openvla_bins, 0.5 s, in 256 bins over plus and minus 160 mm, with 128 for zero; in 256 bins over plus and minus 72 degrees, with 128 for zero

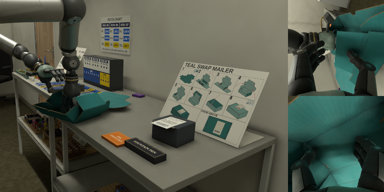R -328 81 1141, -4 97 24, -57 -22 79, 101, tips 0 -60 144, 23 58 146, 0 58 147, -23 58 146. L -401 -48 1173, 73 55 -41, -38 82 43, 59, tips 0 39 145, 23 -38 147, 0 -38 147, -23 -38 147. Base. Camera 367, 4 -97 -22

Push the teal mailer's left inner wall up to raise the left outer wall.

128 128 128 128 128 128 174 128 129 129 128 128 128 128 127 129 128 128 128 115 117 135 130 129 131 121 128 129 127 128 128 128 128 128 128 128 128 128 128 128 128
